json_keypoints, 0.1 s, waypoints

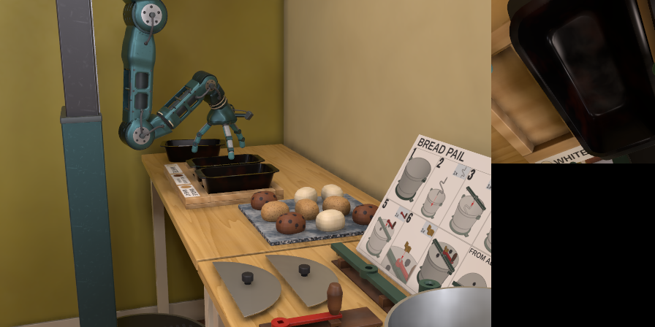R 317 78 104, 1 0 -100, -84 -54 -1, 148, tips 0 -96 146, 82 47 146, -82 48 146. Base. Camera -112 -1732 529, 26 93 -24, 96 -27 -1
{"arm": {"points": [315.8, 78.2, 223.8, 387.3, 123.3, 104.2, 246.0, 32.7, 103.3], "thumb": [0.0, -95.7, 145.6], "index": [82.1, 47.4, 145.9], "middle": [-82.3, 47.5, 145.8]}, "base": [0.0, 0.0, 0.000]}

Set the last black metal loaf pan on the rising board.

{"arm": {"points": [324.0, 145.1, 235.7, 384.3, 204.2, 116.1, 265.0, 86.2, 115.3], "thumb": [0.0, -96.2, 145.2], "index": [82.9, 47.9, 145.3], "middle": [-83.2, 48.0, 145.2]}, "base": [0.7, 0.0, 0.001]}
